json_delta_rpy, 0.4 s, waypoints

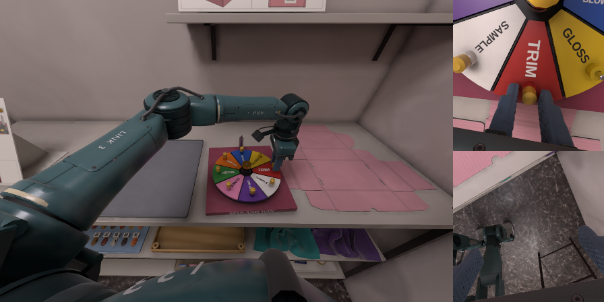R 352 -398 1052, 0 0 -100, 0 -100 0, 110. L 518 -39 922, 1 0 -100, 97 23 1, 24. Base. Head 16 40. Camera 111 23 1297, 74 21 -64, 27 -96 0

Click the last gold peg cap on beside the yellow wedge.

{"right": {"position": {"x": -0.1, "y": 0.0, "z": -0.5}}, "left": {"position": {"x": -10.2, "y": 17.9, "z": 25.0}, "rotation": {"roll": -0.4, "pitch": 0.4, "yaw": 0.3}}, "base": {"forward": 0.7, "left": -0.4, "turn_left": 0.0}}
